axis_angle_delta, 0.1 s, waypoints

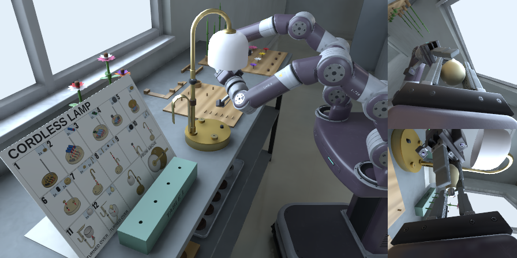R 556 -180 1012, 42 91 -6, -26 18 95, 27. L 542 -156 1006, 33 -91 25, 70 41 59, 46. Base. Camera 637 920 1421, 0 -84 -55, -100 0 0

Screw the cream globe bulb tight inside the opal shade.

right position: -0.4 -1.4 0.2; rotation: -0.98 0.14 -0.15 0.3
left position: -0.7 2.1 -0.6; rotation: -0.02 -0.72 -0.69 0.2; gripper: 4.1
base: 0.0 0.0 0.0
